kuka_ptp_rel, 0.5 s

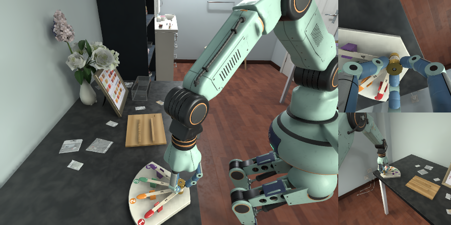R joints -44 38 85 -11 49 -82, 386 397 794, 0 0 -100, -68 73 0, 21, tips 0 -19 147, 16 9 147, -16 8 146. Torso joints 171. Base. Camera 348 760 1256, 17 -83 -53, -98 -21 1

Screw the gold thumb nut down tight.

PTP_REL {A1 0.06, A2 0.18, A3 -0.52, A4 0.18, A5 0.79, A6 55.82}
GRIP(6.2)
SET_index({index_x 1.3, index_y -0.4, index_z -0.8})
SET_middle({middle_x 0.2, middle_y -0.4, middle_z -0.9})
